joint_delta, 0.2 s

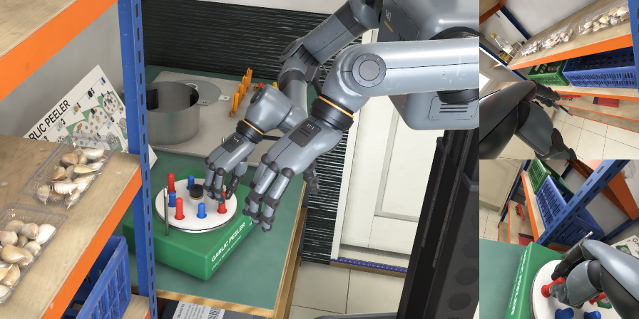R joints 34 29 -67 113 8 -67 52, 486 72 134, 11 3 -99, 84 53 11, 5, tips 17 37 123, 25 59 125, 6 58 125, -14 43 56. L joints 65 134 -65 123 -88 55 -134, 427 431 385, 0 -1 -100, -87 -50 1, 96, tips 17 13 122, 29 -106 123, 6 -107 125, -18 -107 121. Torso joints 741. Base. Camera 593 1201 958, -10 -83 -54, -99 10 3

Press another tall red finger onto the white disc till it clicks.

R494497495484492515501495t503524489i499488496m500487494r500500500 L499495501497498501501500 B500500500
